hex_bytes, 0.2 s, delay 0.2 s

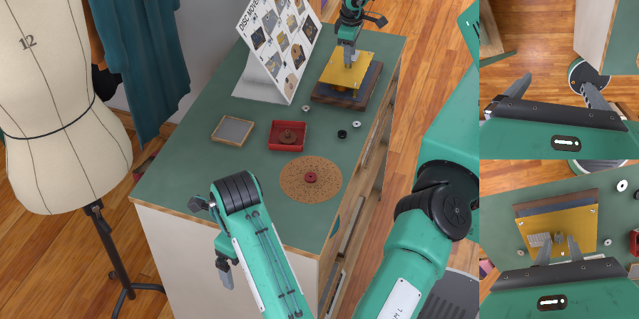R 234 1093 1403, 1 100 0, -40 0 -92, 34. L -72 985 633, 0 100 0, 57 0 82, 110. Base. Camera 1209, -6 73 68, 100 9 0

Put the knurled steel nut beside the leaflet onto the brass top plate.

72B92D7678037FB48BAFE800800800800800800000800800800
